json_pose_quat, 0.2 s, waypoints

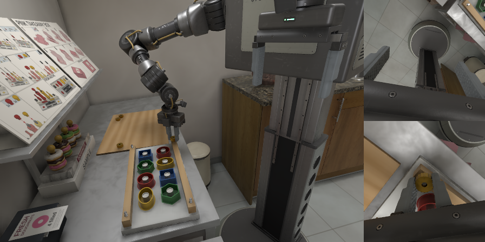R 283 -335 64, 0 0 -100, -42 91 0, 25. L 321 138 396, 0 0 -100, 0 -100 0, 110. Base. Camera 681 302 506, -52 -73 -44, -79 61 -8
{"right": {"position": [0.283, -0.335, 0.064], "rotation": [0.001, 0.214, -0.977, -0.001], "gripper": 0.025}, "left": {"position": [0.321, 0.138, 0.396], "rotation": [0.001, -1.000, 0.000, 0.000], "gripper": 0.110}, "base": [0.000, 0.000, 0.000]}

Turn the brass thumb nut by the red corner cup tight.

{"right": {"position": [0.284, -0.335, 0.064], "rotation": [0.001, 0.059, -0.998, -0.001], "gripper": 0.000}}
